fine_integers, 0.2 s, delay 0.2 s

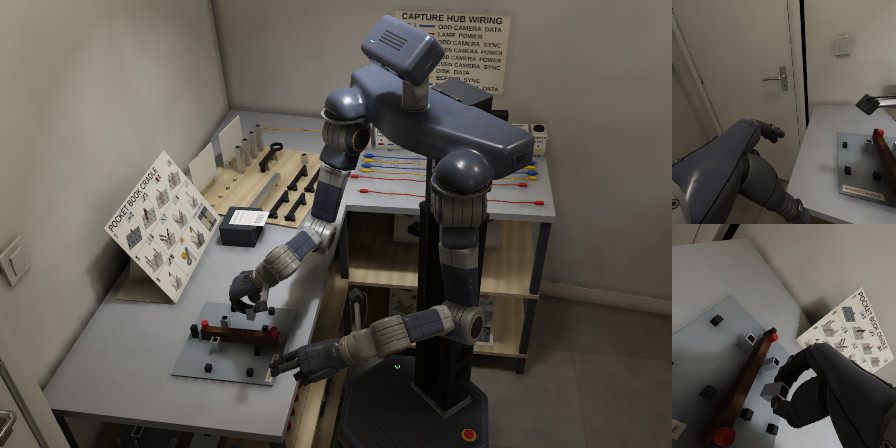R 468 -132 112, -16 -19 -97, 68 -74 3, 15, tips 15 31 124, 24 61 125, 6 61 125, -10 42 56, -22 42 51. L 502 175 198, 15 -58 -80, -95 15 -28, 96, tips 15 12 123, 23 -106 124, 6 -106 125, -10 -40 66, -21 -39 60. Base. Camera 925 1011 1260, -44 -67 -60, -82 57 -5
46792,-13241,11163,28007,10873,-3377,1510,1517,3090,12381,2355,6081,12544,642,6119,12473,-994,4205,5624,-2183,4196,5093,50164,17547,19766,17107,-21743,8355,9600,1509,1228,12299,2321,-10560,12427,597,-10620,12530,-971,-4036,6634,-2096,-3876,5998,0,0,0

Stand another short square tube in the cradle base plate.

49522,-7081,8170,28333,11322,-3643,54,1683,4626,11862,2291,5242,12249,597,5372,12175,-1005,4223,5614,-2134,4155,5116,50186,17559,19753,17103,-21747,8344,9600,1504,1200,12308,2260,-10567,12423,551,-10621,12530,-976,-4058,6622,-2140,-3897,6059,9,4,4
